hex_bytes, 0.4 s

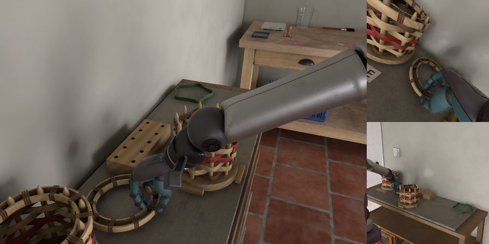R -61 475 445, 1 100 0, -94 1 35, 18, tips 16 30 124, 23 64 125, 6 64 125, -10 41 61, -21 40 55. Base. Camera 525, 1 52 86, 100 -1 0

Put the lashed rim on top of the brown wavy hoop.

7B57C9357800800800F6B80483D7E78017D17EA7F87E17EA8018067F27FD80D7F5800800800
